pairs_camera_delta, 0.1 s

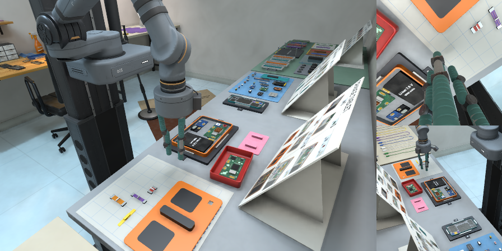R -34 75 664, 2 85 53, -53 46 -71, 33. Base. Camera 488, -2 -85 -52

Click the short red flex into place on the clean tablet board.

position x=-35 y=+33 z=-35 rotation rx=-0.9 ry=-13.3 rz=-8.1
